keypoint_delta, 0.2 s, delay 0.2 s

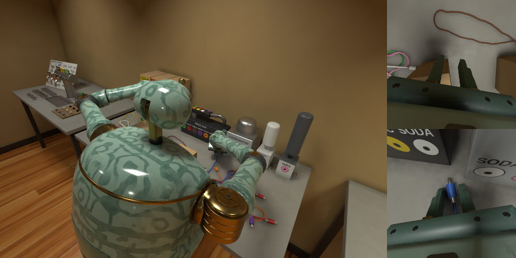R 185 716 930, 17 82 54, 96 -2 -27, 29. L -183 534 982, 21 97 14, 55 0 -84, 30. Base. Camera 732, 2 51 86, 100 -4 0

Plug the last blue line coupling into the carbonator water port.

R499500501530499492474500507 L503500500500500501500500501 B500500500
